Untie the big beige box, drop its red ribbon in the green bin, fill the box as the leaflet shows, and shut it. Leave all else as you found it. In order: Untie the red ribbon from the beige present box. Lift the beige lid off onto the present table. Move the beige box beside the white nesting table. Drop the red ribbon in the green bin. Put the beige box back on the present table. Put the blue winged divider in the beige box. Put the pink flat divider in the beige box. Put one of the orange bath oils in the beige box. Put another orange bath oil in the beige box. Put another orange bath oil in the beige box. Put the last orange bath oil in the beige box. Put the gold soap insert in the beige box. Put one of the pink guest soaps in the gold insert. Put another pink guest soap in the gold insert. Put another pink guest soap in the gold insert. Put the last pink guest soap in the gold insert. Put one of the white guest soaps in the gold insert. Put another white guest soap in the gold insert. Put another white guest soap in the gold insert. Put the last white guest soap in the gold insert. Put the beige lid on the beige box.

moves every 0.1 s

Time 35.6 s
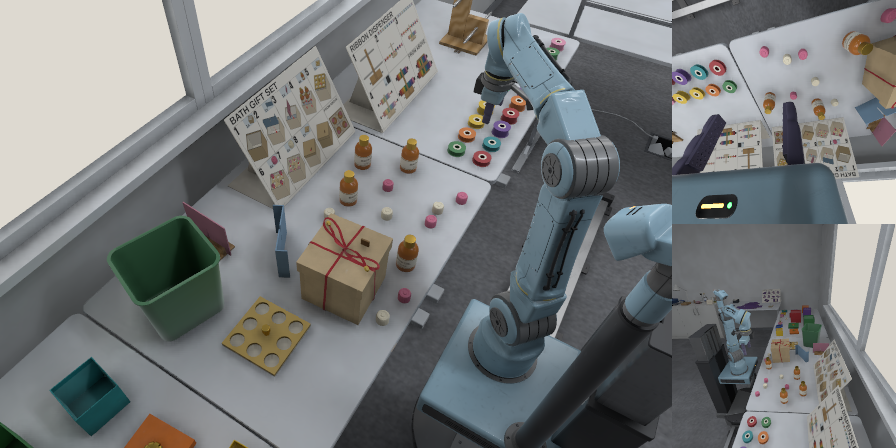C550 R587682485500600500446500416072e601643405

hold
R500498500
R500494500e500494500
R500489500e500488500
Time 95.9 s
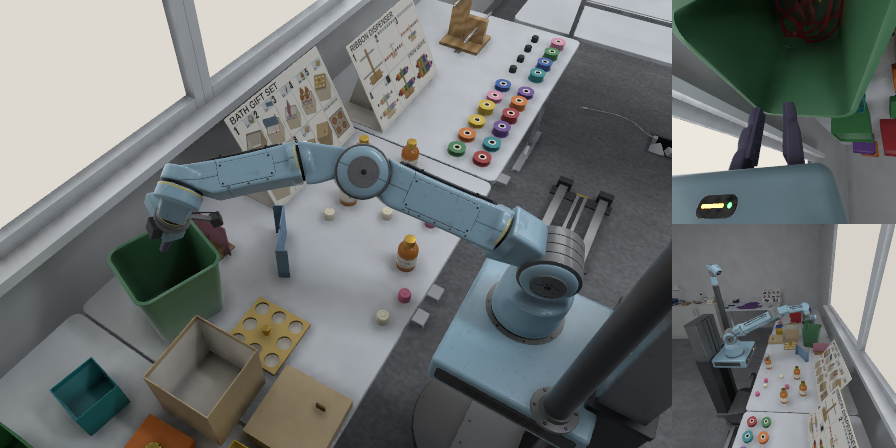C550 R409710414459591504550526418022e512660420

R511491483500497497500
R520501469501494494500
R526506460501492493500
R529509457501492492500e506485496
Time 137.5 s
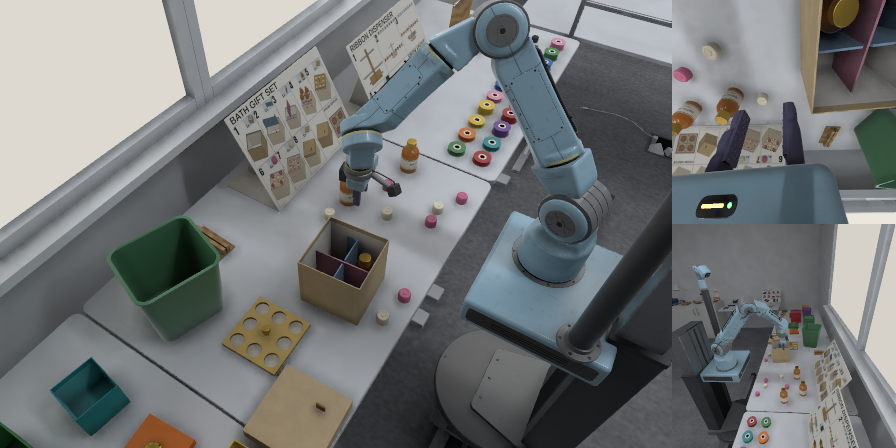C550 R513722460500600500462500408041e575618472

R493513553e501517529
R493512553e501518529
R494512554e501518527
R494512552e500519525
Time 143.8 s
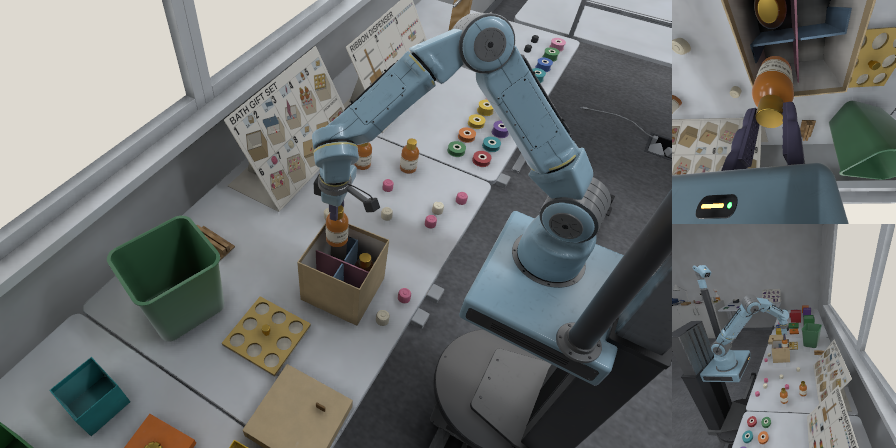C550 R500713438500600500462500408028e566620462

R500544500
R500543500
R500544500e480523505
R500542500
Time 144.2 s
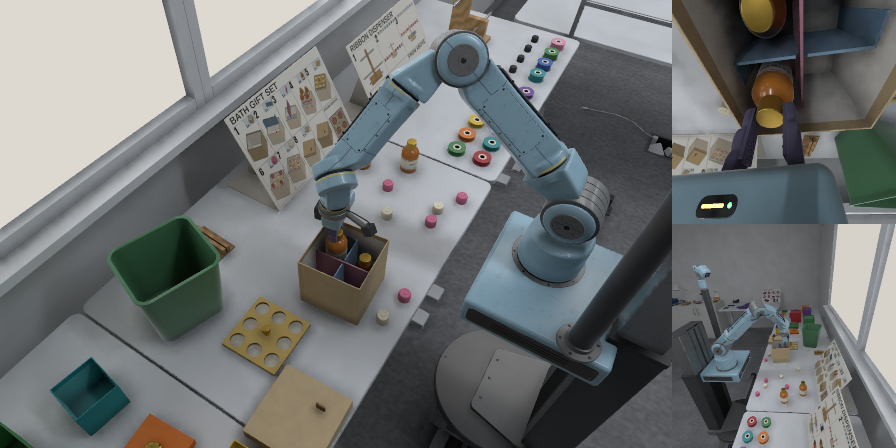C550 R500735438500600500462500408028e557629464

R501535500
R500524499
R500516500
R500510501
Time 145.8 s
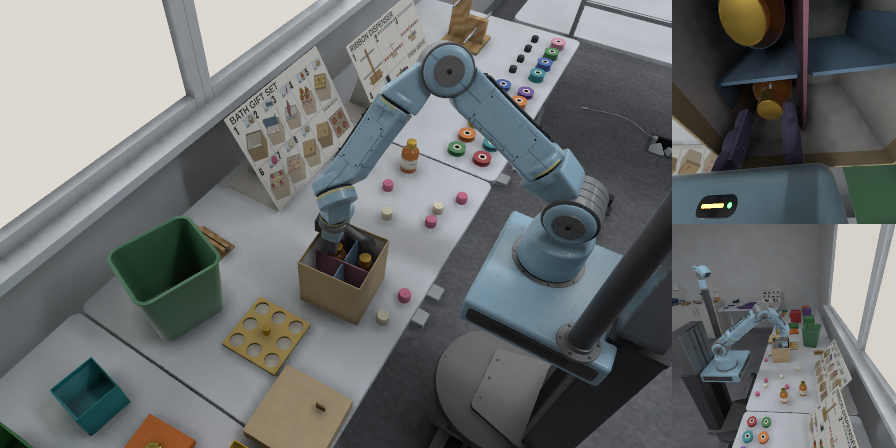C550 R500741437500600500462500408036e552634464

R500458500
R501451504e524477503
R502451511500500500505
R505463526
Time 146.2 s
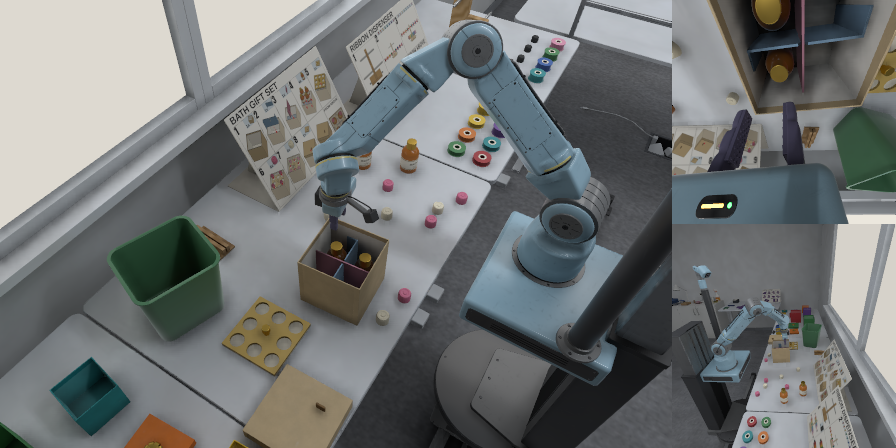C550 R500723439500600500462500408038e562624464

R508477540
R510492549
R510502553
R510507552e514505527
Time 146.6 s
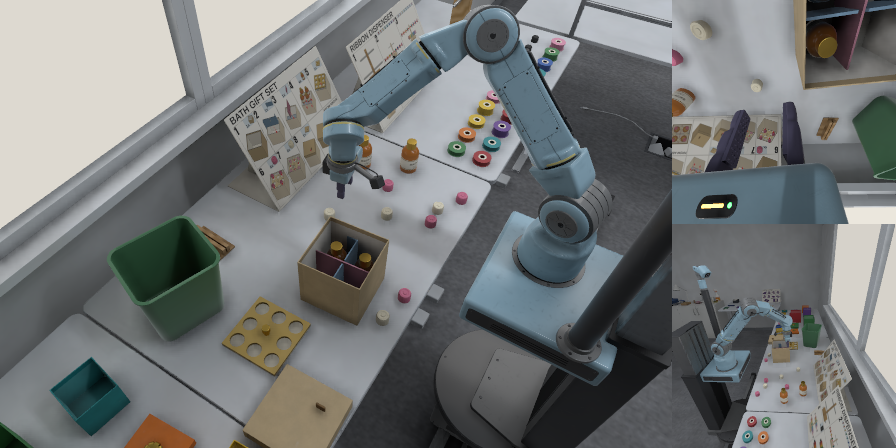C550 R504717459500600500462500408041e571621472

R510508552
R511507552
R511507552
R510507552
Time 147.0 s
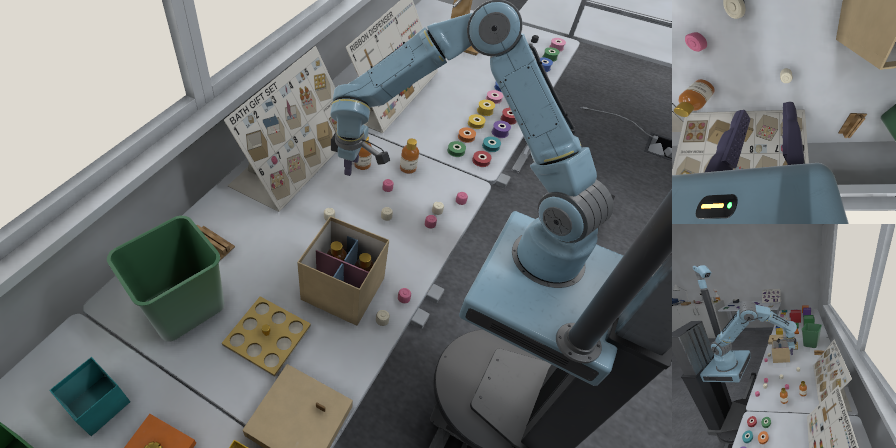C550 R509721484500600500462500408041e577624483

R510507552e512511524
R510506552e512512524
R511507553e511513523
R511507552e510514521
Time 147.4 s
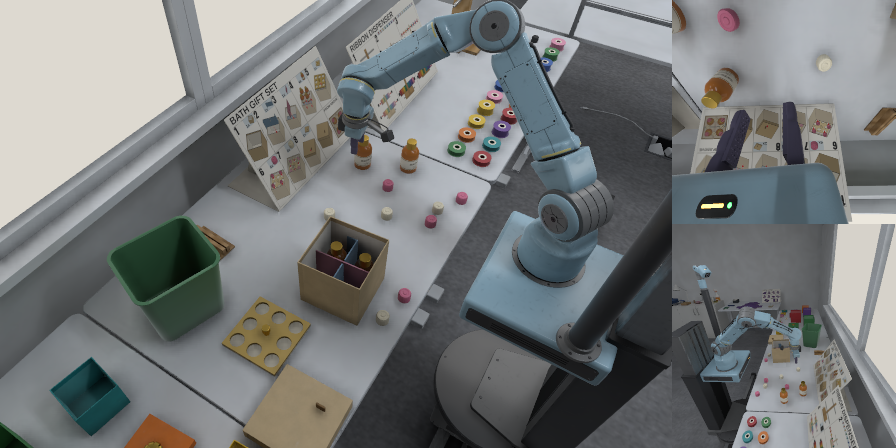C550 R513723504500600500462500408041e582629493

R510507552e509516521
R510507552e508517520
R510508551e506518519
R510513547e504521519
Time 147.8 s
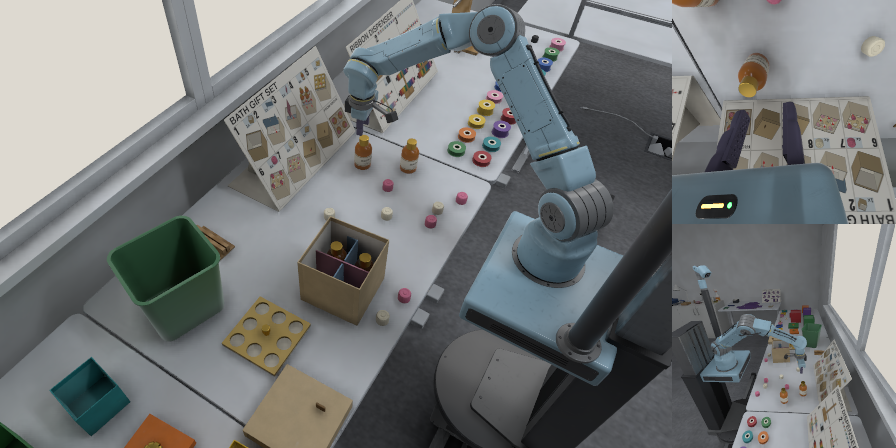C550 R518727529500600500462500408041e585637502

R508518539e502522518
R505519524e499518513
R501517509e498511507
R499510500e498506503
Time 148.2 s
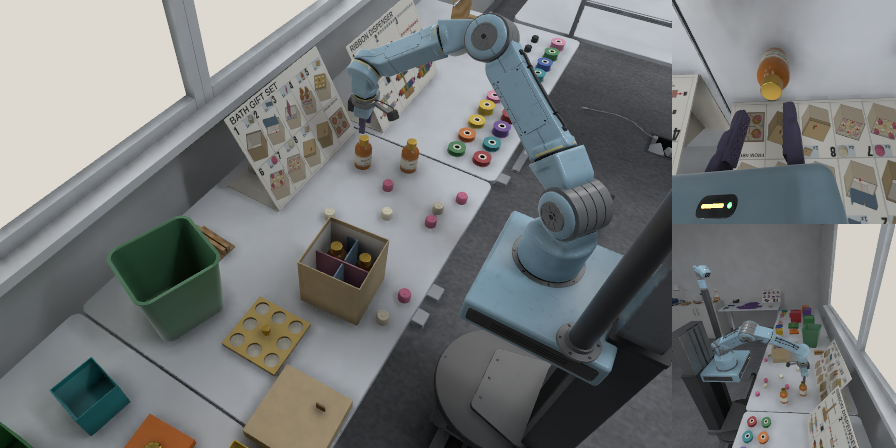C550 R520735538500600500462500408041e586644508

R500504499
hold
hold
hold
R499505500
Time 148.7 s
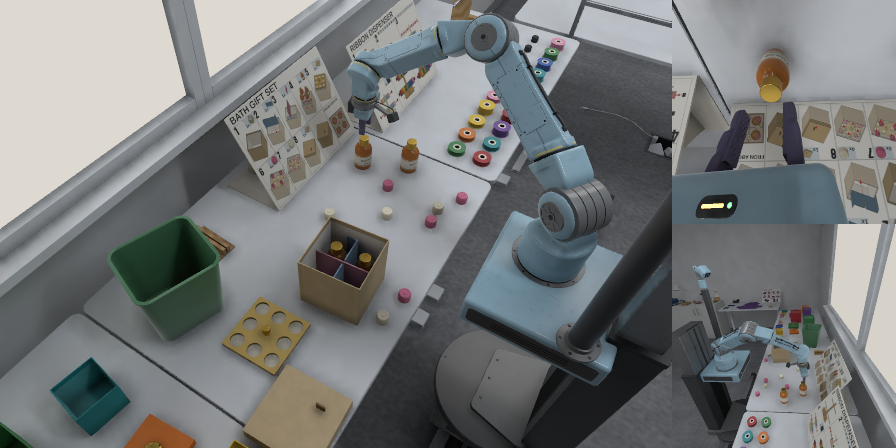C550 R520735538500600500462500408041e586645508

R500511500
R500518500
R500522500
R500519500
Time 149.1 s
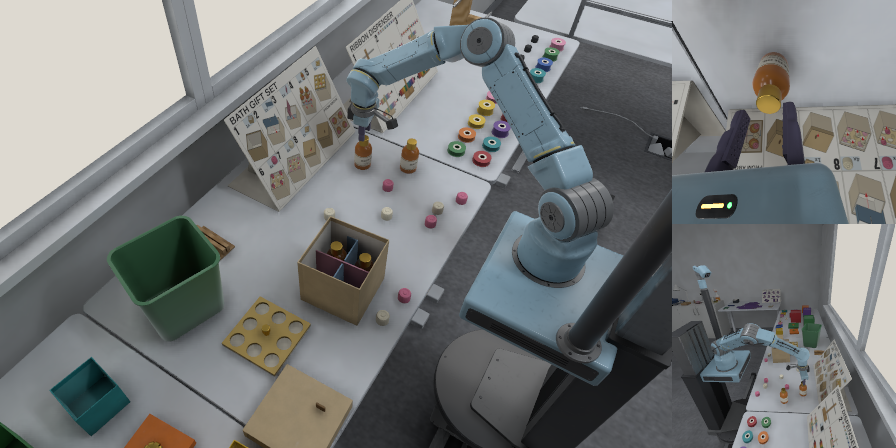C550 R520742538500600500462500408041e584649510

R501513501
R502508502
R501506503
hold
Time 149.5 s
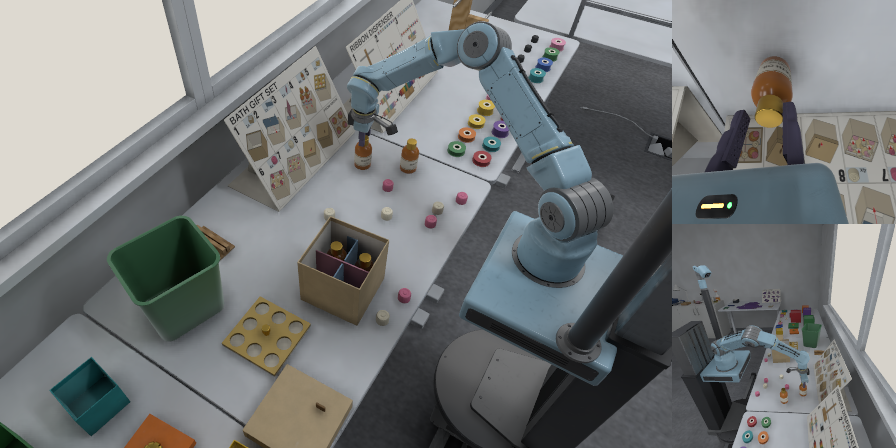C550 R520747538500600500462500408041e583651511

hold
R500500501500500500460
hold
hold
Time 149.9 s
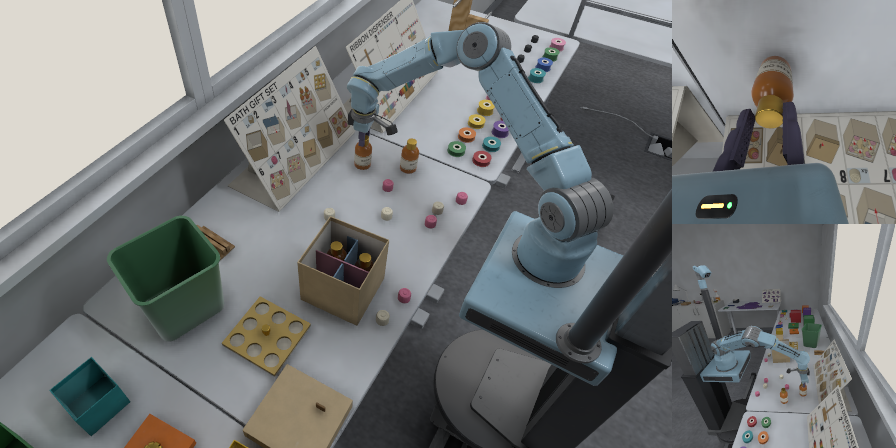C550 R520747539500600500462500408029e583651511

hold
hold
hold
hold
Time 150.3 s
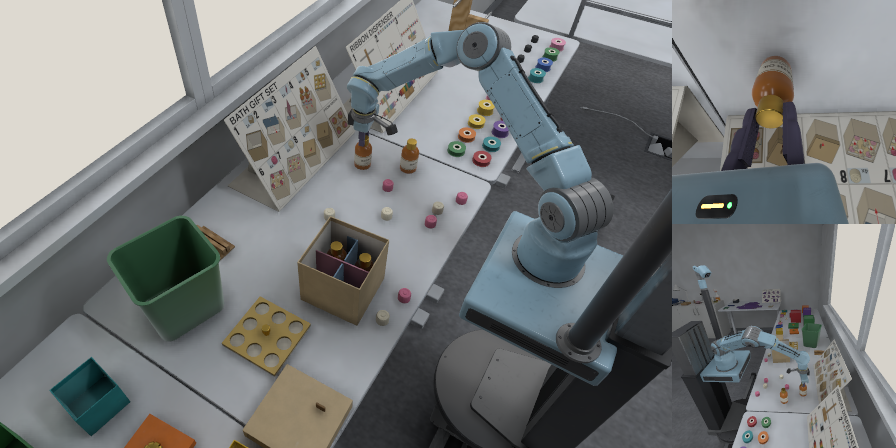C550 R520747539500600500462500408028e583651511

hold
R500492499
R500482497
R498469490
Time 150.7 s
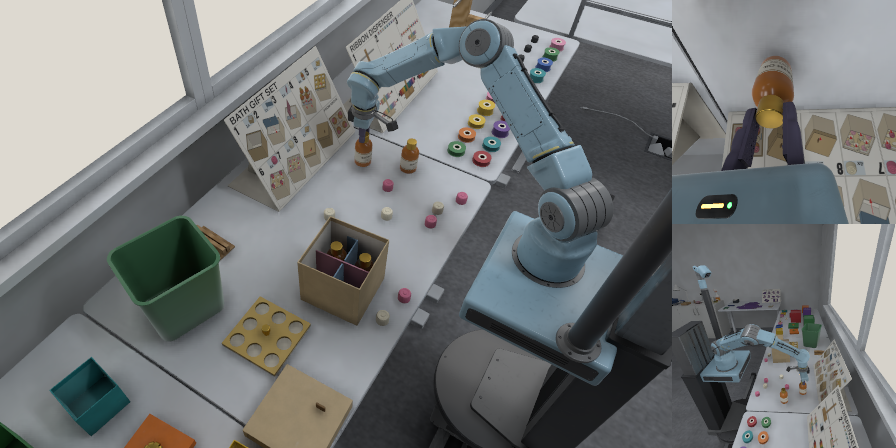C550 R520742538500600500462500408028e584649510

R495462480
R491464466e501472482
R489473456e498475481
R488480452e495477479
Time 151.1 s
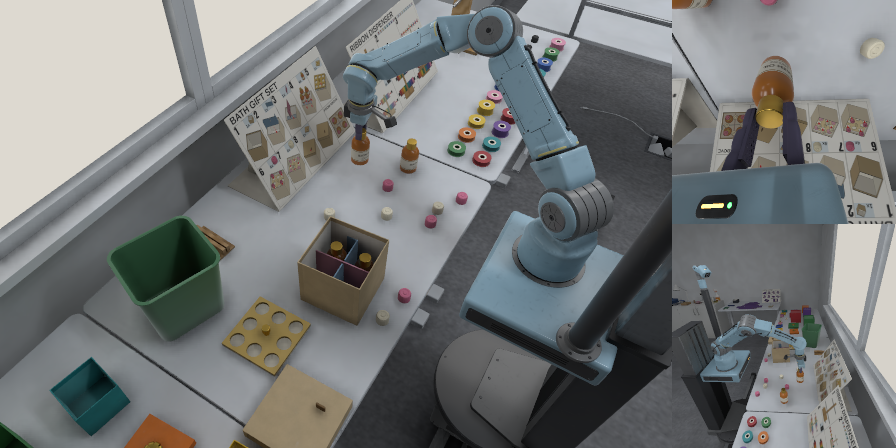C550 R516728522500600500462500408028e585637502

R488481451e493479477
R488481451e493481477
R488481451e492482477
R488482451e492483477
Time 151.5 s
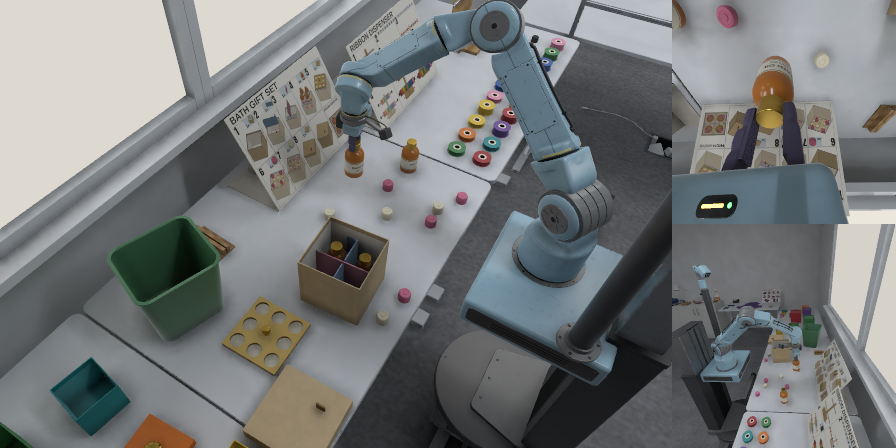C550 R512721504500600500462500408028e582629492

R487481450e491485476
R487481450e491486476
R488482452e492488476
R489482451e492489476
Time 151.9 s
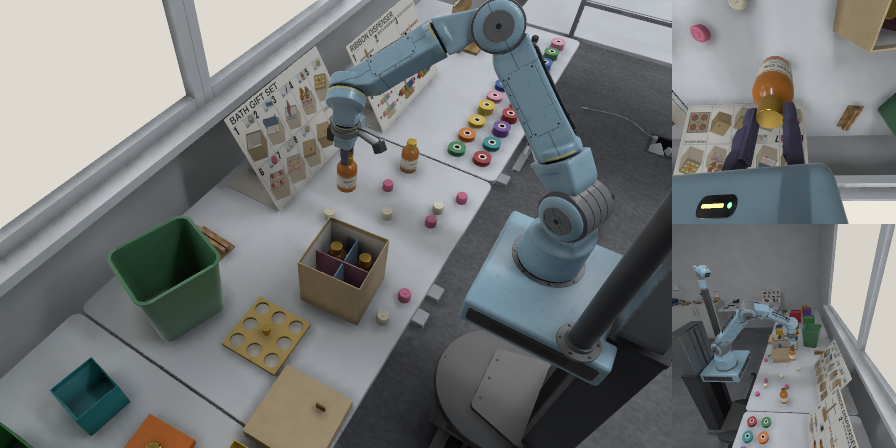C550 R506713482500600500462500408028e578622482

R488481450e491490476
R487480451e490491476
R488481451e490493476
R488482451e490494477
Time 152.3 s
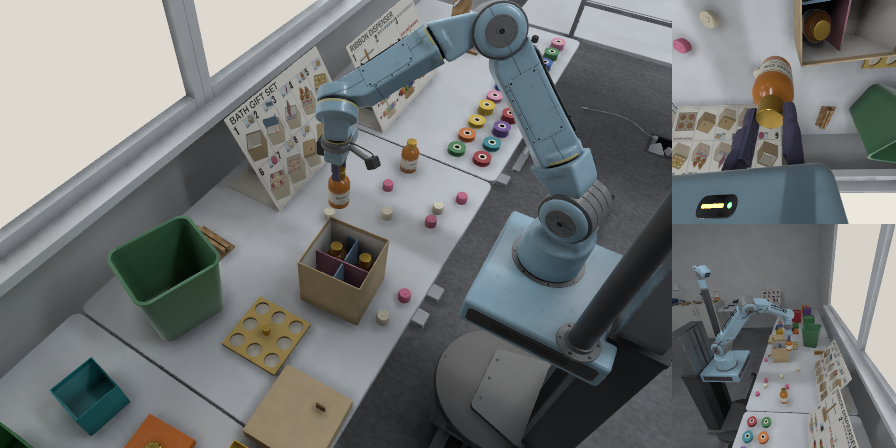C550 R500704458500600500462500408028e574619471

R488482451e489496476
R488481451e489497476
R488482451
R488484451
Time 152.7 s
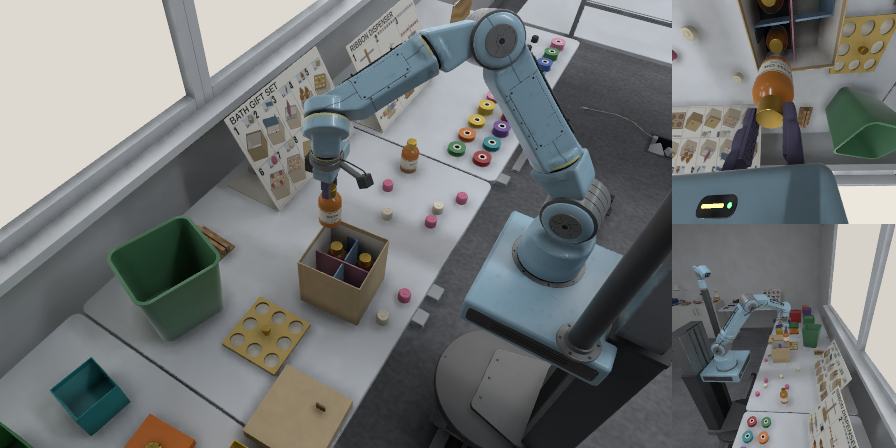C550 R495696436500600500462500408028e569617461

R488490453
R490507461
R493523472
R496526485
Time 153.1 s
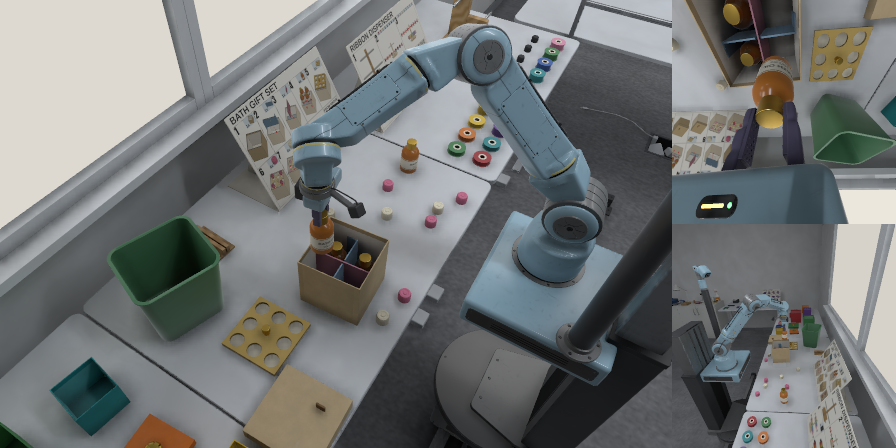C550 R491701421500600500462500408028e562620452

R499520495
R500510500
R500503501
hold
hold
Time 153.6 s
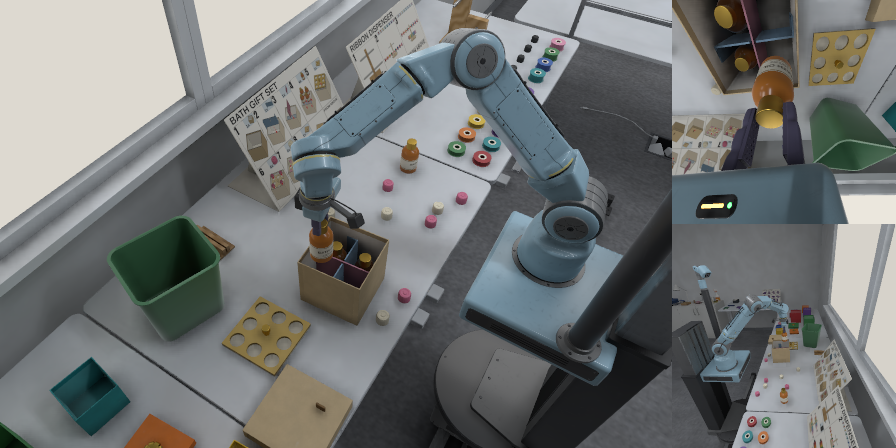C550 R491705421500600500462500408028e559622452

hold
hold
R500508500e496505504
R500518500
R500531501
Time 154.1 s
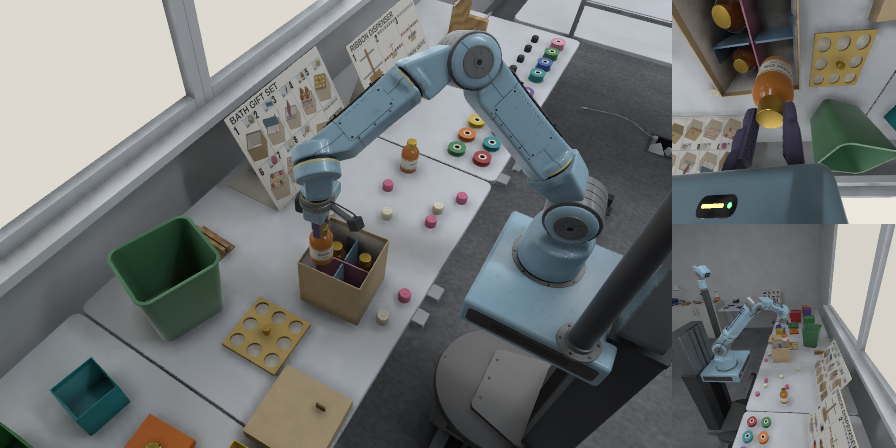C550 R491709421500600500462500408028e558624454

R500540500501500500500
R499544500
R499545500
R500544500e482523504
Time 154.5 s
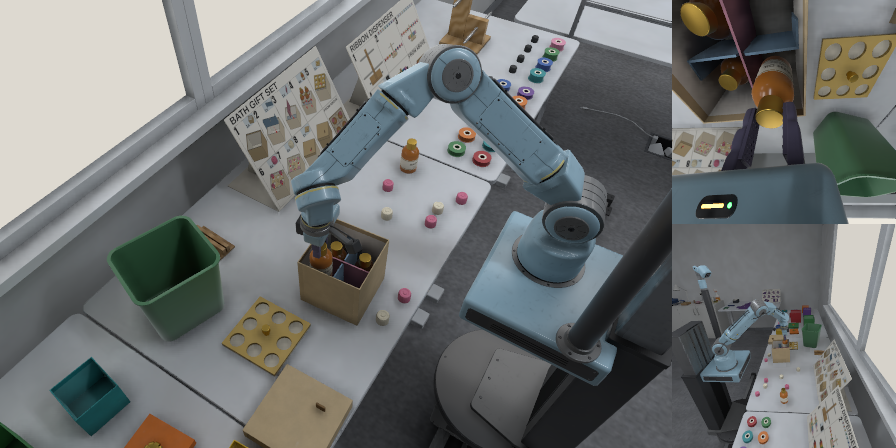C550 R491728421500600501462501408028e550632454

R501542500
R501535500
R501525499
R500517500
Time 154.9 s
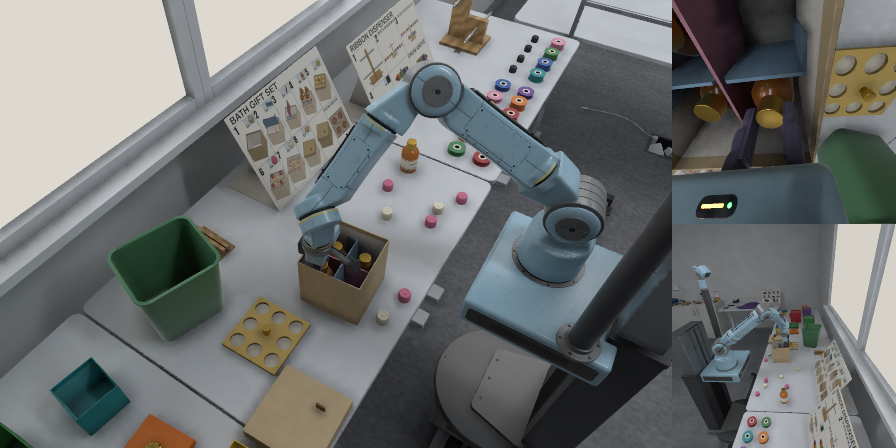C550 R491743421500600501462501408028e544640454

R500510501
R500504500
hold
hold
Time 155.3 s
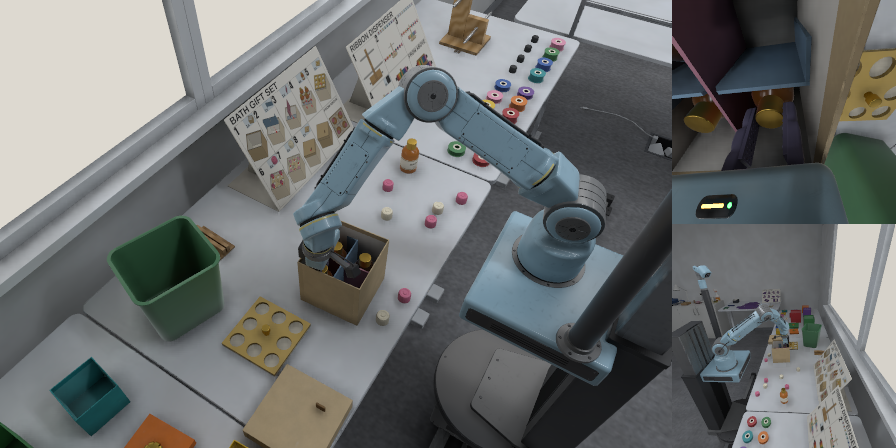C550 R491746421500600501462501408028e543642454

hold
R500500500500500500510
R500500500500500500508
hold
hold
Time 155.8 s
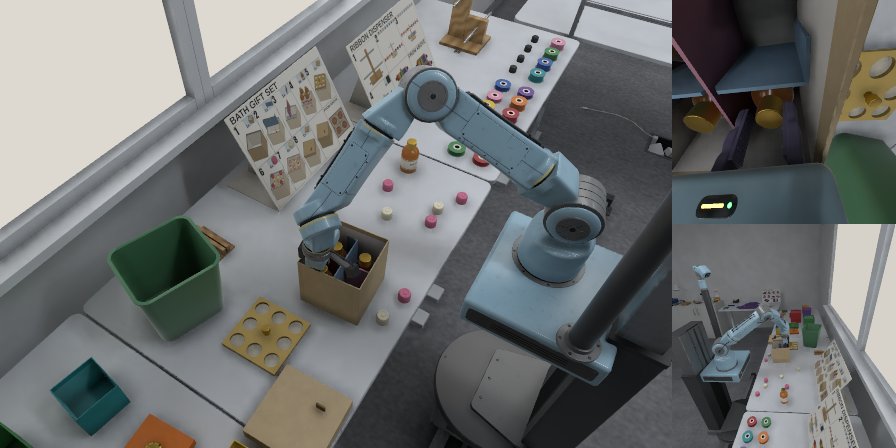C550 R491746421500600501462501408036e543642454

R500496500
R499489498
R500476499
R501461501
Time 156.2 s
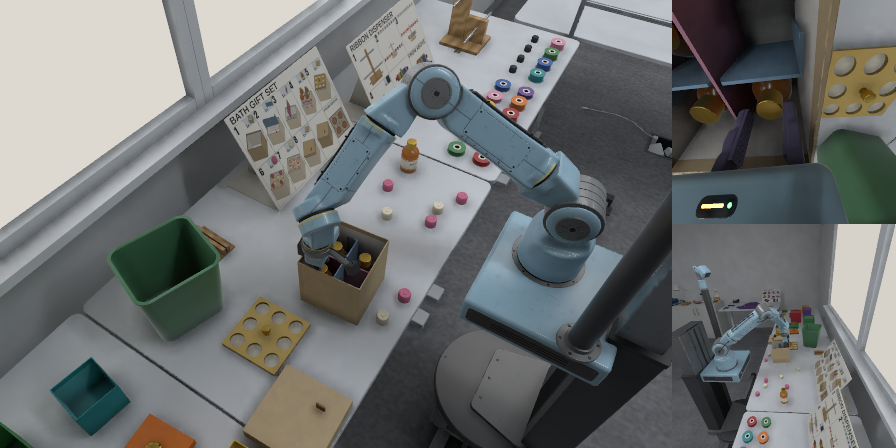C550 R491741420500600501462501408036e545639454

R507459512500500500505
R516471528e526477520
R523484541
R526494548
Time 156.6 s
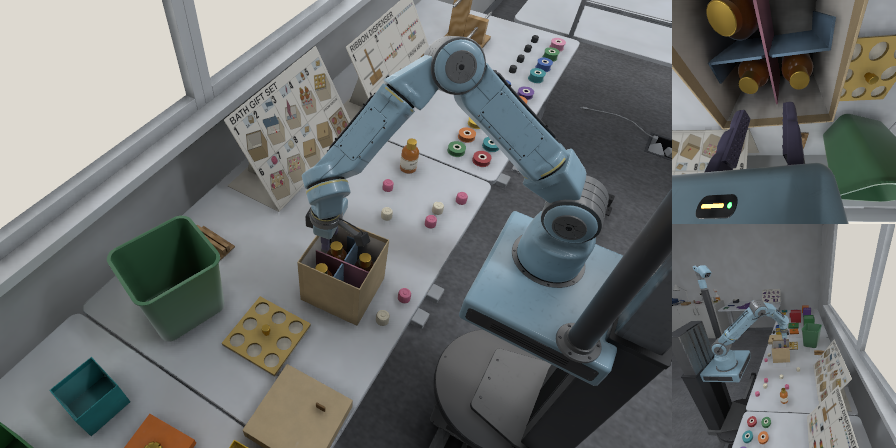C550 R497728431500600501462501408041e556628460

R527499548
R527501549
R527500548e527492527
R528500548
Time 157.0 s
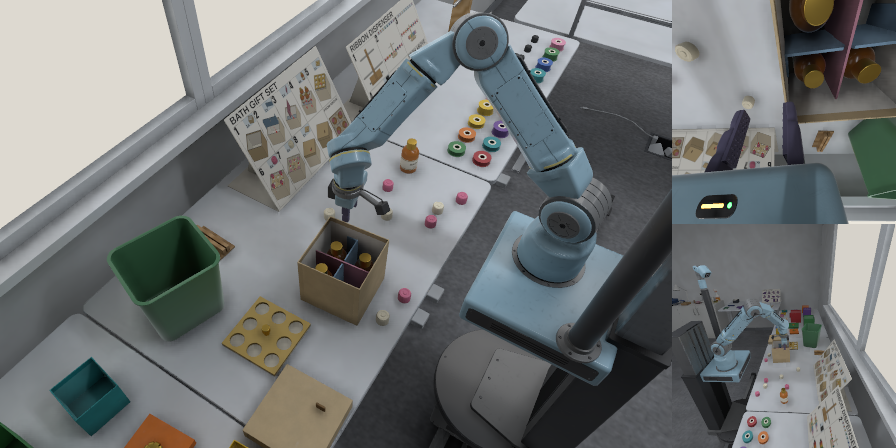C550 R508727452500600501462501408041e568623472

R528501548
R527501548
R527500548
R527500548e529498523
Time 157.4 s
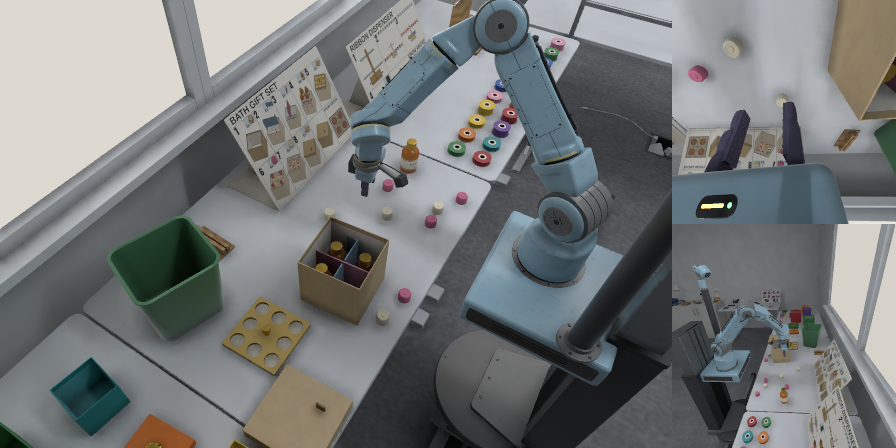C550 R520728473500600501462500408041e580621481

R527500548
R527501548
R527500548
R528500549
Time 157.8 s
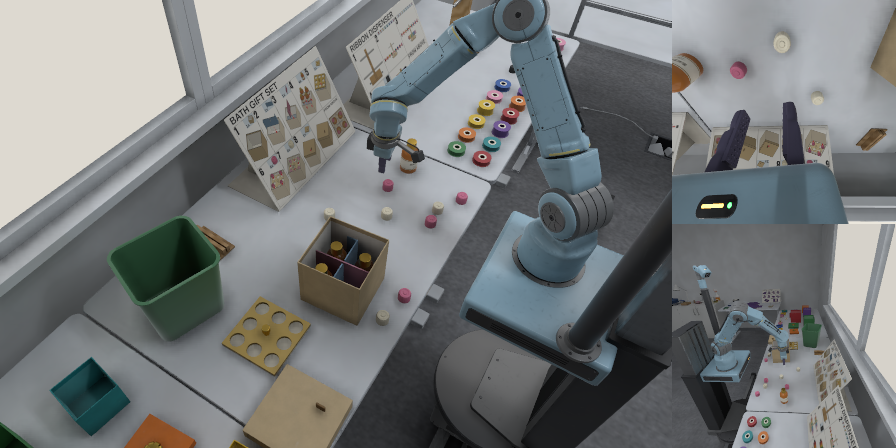C550 R532728494500600500462500408041e592621489

R528500548
R527500548e527507519
R526500548
R527501548
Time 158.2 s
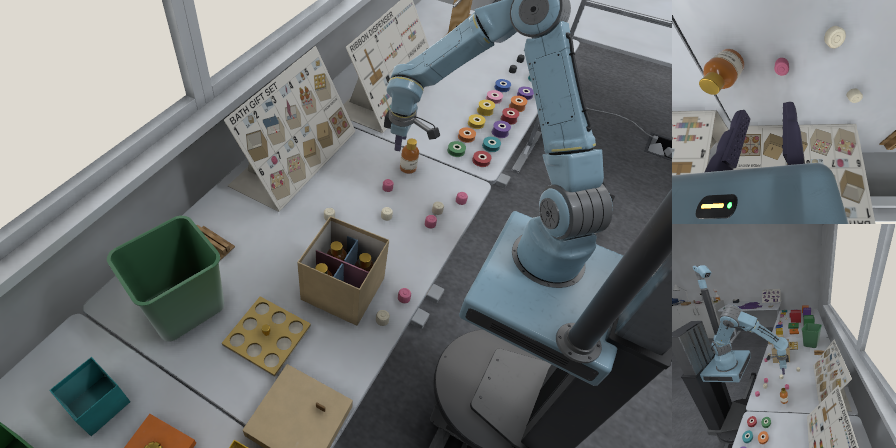C550 R544728515500600500462500408041e604623497

R526504545
R524509543
R518514532
R508517515500500500500
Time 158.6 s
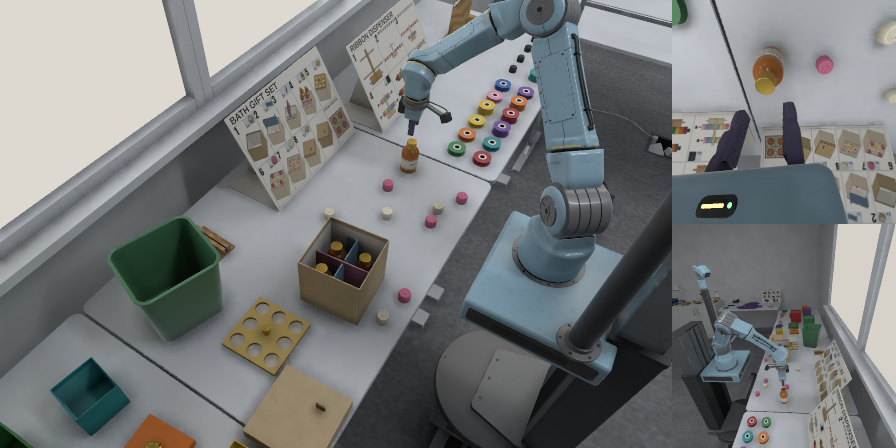C550 R554731533500600500462500408041e611628504

R502515504
hold
R500502500
hold
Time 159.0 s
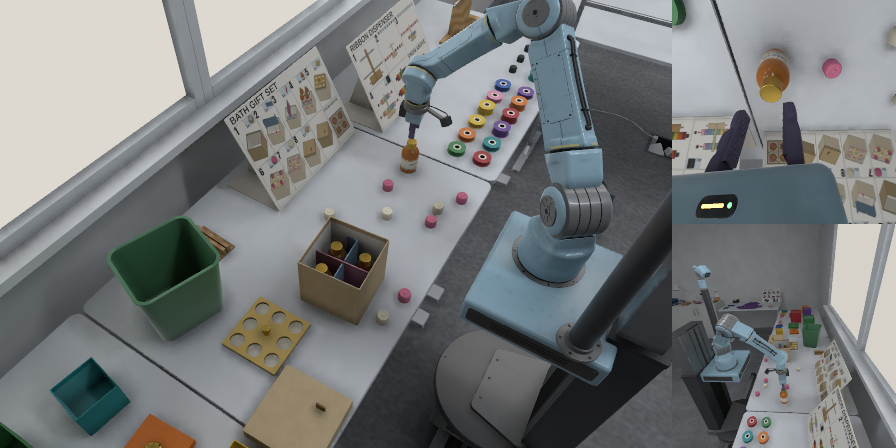C550 R555735534500600500462500408041e610630506

hold
hold
R500505500
R500511500e499508506
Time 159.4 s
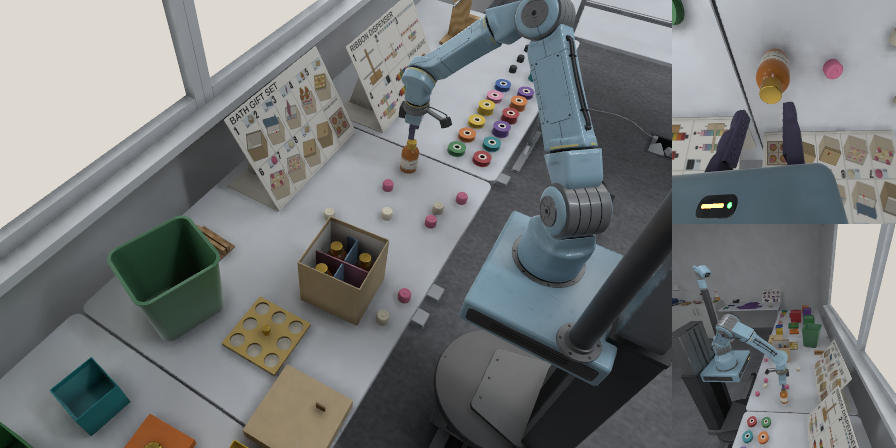C550 R555737534500600500462500408041e610631506

R500518500e497512509
R500521500
R500519500
R500513501
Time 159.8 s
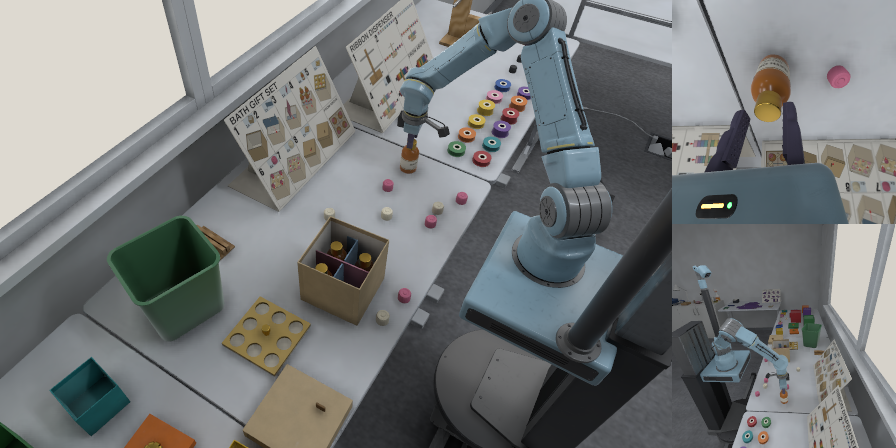C550 R555745534500600500462500408041e608635510

R501508502
R501505503
hold
hold
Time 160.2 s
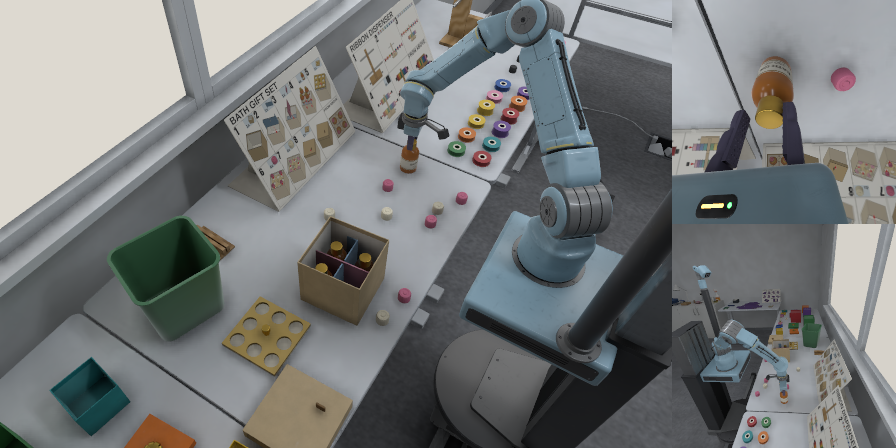C550 R555747534500600500462500408041e608637511

R500500500500500500460
hold
hold
hold
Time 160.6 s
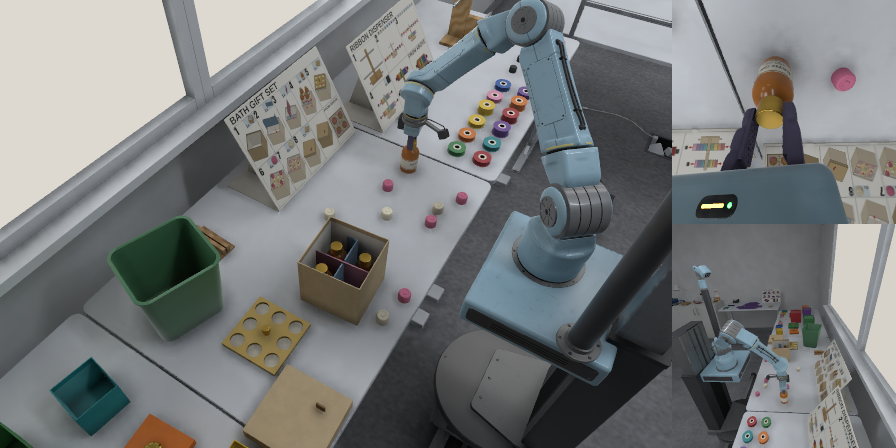C550 R555747534500600500462500408028e608637511

hold
hold
hold
hold
R500491499
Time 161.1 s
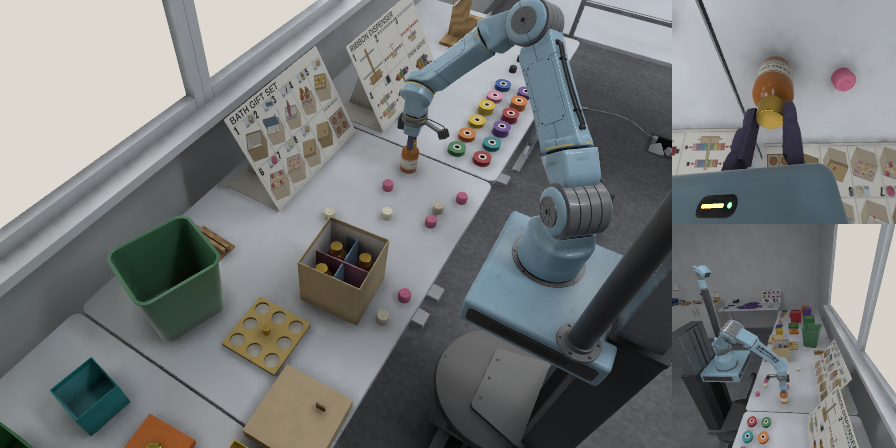C550 R555747534500600500462500408028e608637511

R498483495
R492478480
R486478463
R482477454e489477477
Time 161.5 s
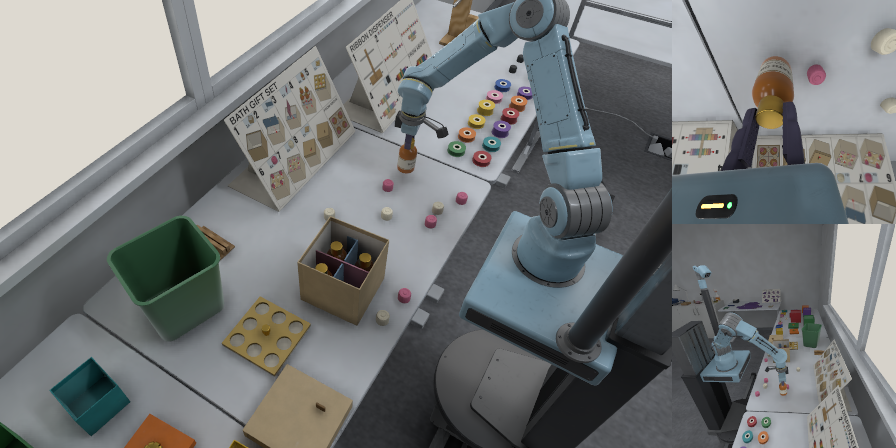C550 R552739526500600500462500408028e606630504

R482478452e489479477
R482480451e488480476
R481480451
R481479451
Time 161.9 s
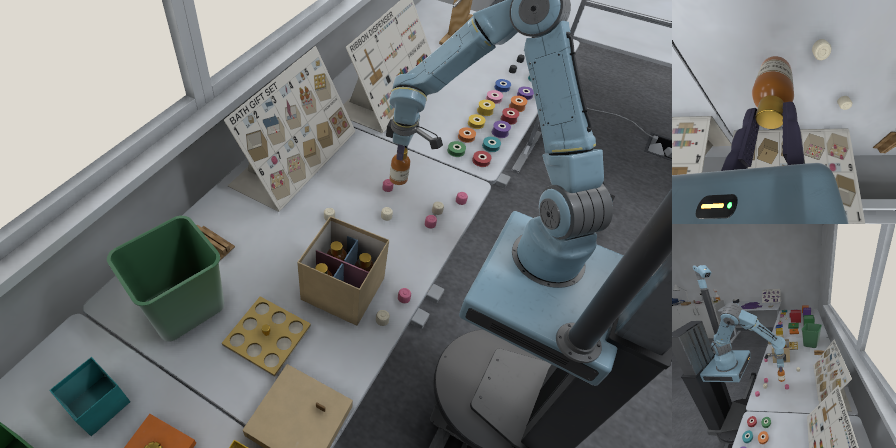C550 R543728502500600500462500408028e601621494

R481479451
R481479451
R482480452e490488477
R482480452
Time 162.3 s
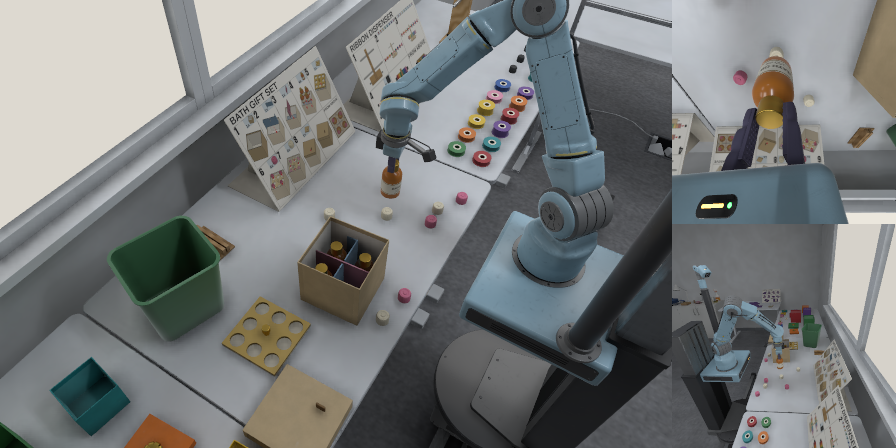C550 R535719481500600500461500408028e596614482

R482480452
R481479451
R481479451
R482480452
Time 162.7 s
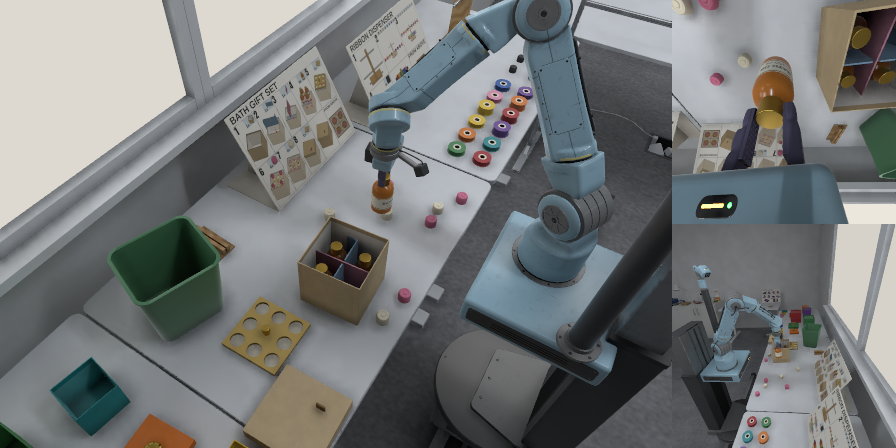C550 R528712463500600500461500408028e591609471

R481479451e488497481
R481479451
R481479452
R481479451
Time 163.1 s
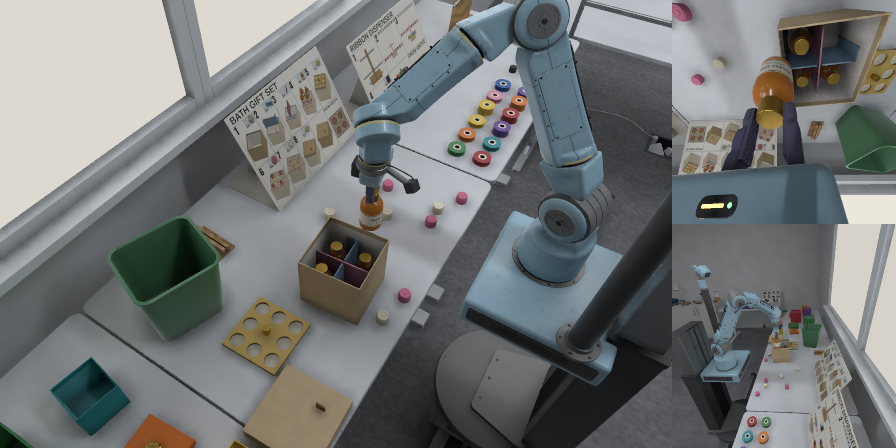C550 R519702441500600500462500408028e585608462

R482480452
R482482452
R482486452e479507484
R484504460
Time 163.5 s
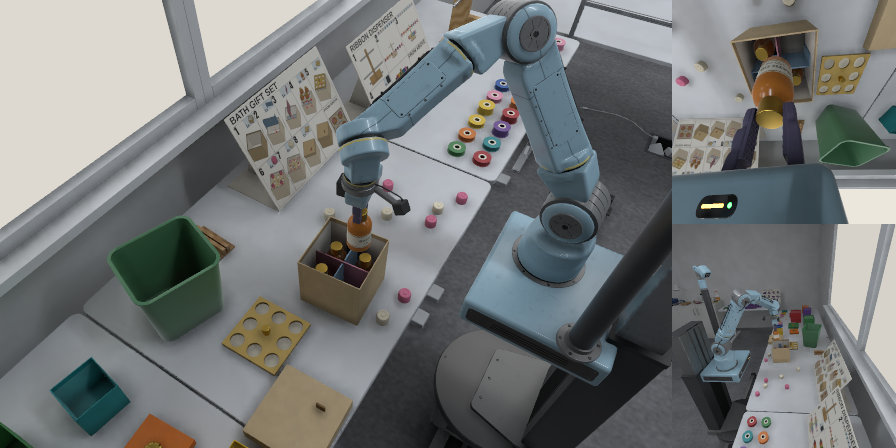C550 R510695418500600501462501408028e578609453

R487521470
R493526483
R498521494
R501511501
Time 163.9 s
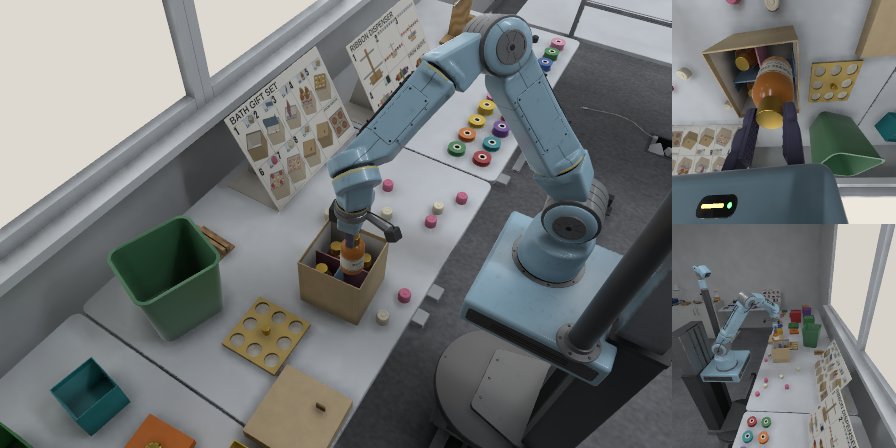C550 R508705412500600500462500408028e568614451

hold
R500500500
hold
hold
R500508499
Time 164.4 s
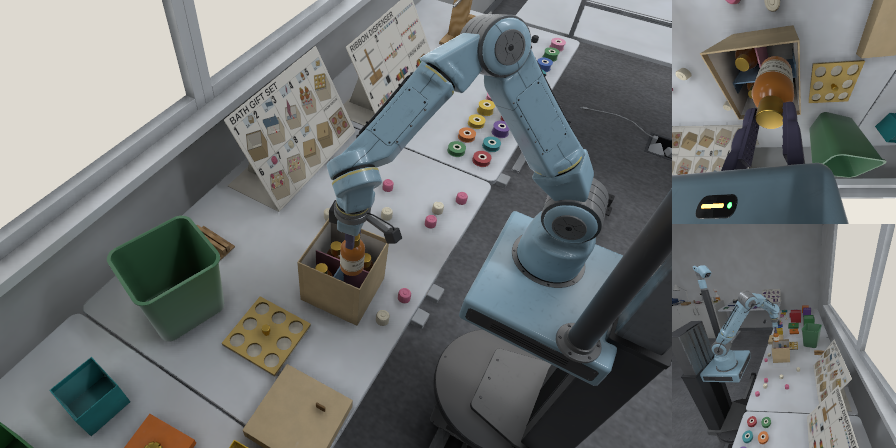C550 R508706412500600500462500408028e568615451

R500518499
R500530500501500500500
R500539500
R500543499e477520501
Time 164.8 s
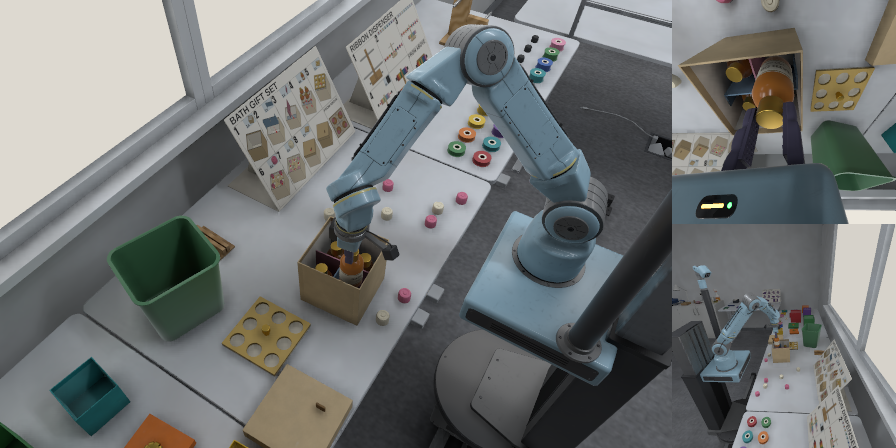C550 R508718412500600501462501408028e562619450

R500545500
R500544501
R500542500
R500534500
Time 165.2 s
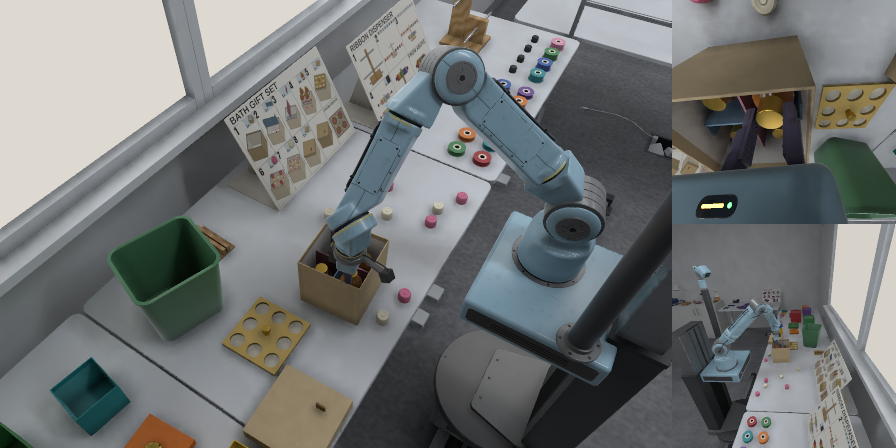C550 R508739412500600501462501408028e552629450

R501526500
R501516500
R500510500
hold
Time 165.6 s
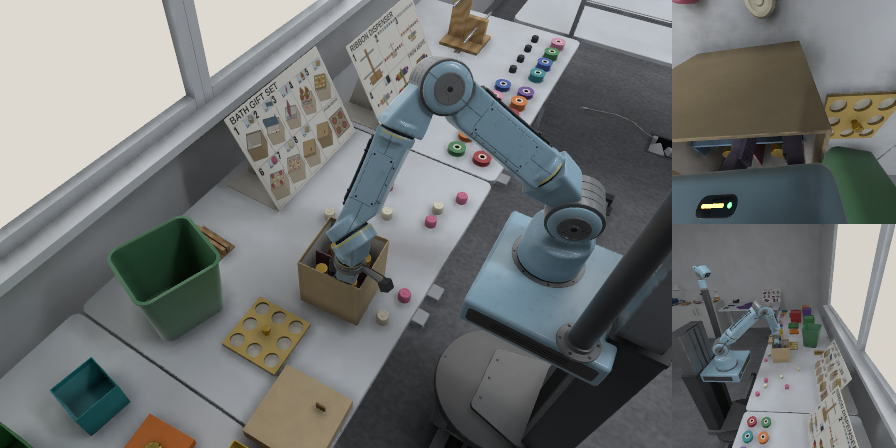C550 R508746412500600501462501408028e548633449

hold
R500499500
hold
R500500500500500500510
R500500500500500500508
